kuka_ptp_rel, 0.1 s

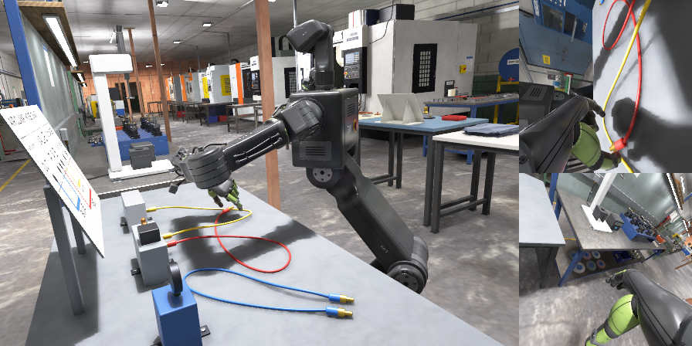R joints 3 66 55 130 -95 116 -159, 288 -422 255, 0 0 -100, 100 0 0, 96, tips 15 -12 123, 21 106 124, 4 106 125, -13 107 122, -28 104 102. L joints 57 65 -69 108 118 -102 -153, 288 244 31, -7 -51 -86, 99 -13 0, 47, tips 15 -5 123, 15 -89 124, 6 -43 74, -10 -41 66, -22 -39 60. Torso joints 404. Base. Camera -306 1155 420, 45 -86 -25, -89 -44 -7

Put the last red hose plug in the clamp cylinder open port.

L: PTP_REL {A1 -0.15, A2 -0.25, A3 -0.09, A4 -0.45, A5 -0.29, A6 -0.16, A7 -0.49}
